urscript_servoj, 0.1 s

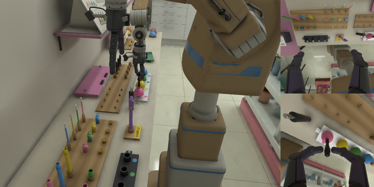R joints 99 23 -126 115 -57 -6 -118, 316 -206 129, 0 0 -100, 45 -89 0, 19, tips 0 -18 130, 0 17 130. L joints 135 30 -106 111 -83 38 -102, 342 226 408, 0 0 -100, 0 -100 0, 126, tips 0 75 146, 0 -74 147. Torso joints 627. Base. Camera 216 854 677, 7 -85 -52, -99 -10 3
servoj([1.7300, 0.3938, -2.2047, 2.0139, -0.9895, -0.1022, -2.0654]) # right
rq_move(217) # right
set_thumb([0.000, -0.018, 0.130]) # right
set_index([0.000, 0.017, 0.130]) # right
servoj([2.3513, 0.5177, -1.8574, 1.9313, -1.4532, 0.6627, -1.7864]) # left
rq_move(0) # left
set_thumb([0.000, 0.075, 0.146]) # left
set_index([0.000, -0.074, 0.147]) # left
set_torso([0.627])
set_base([0.000, 0.000, 0.0000])

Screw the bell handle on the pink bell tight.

servoj([1.7344, 0.3927, -2.2085, 2.0187, -0.9874, -0.1007, -2.5196]) # right
rq_move(222) # right
set_thumb([0.000, -0.015, 0.130]) # right
set_index([0.000, 0.015, 0.130]) # right
servoj([2.3544, 0.5172, -1.8572, 1.9289, -1.4551, 0.6659, -1.7890]) # left
set_torso([0.626])
set_base([0.000, 0.000, 0.0002])
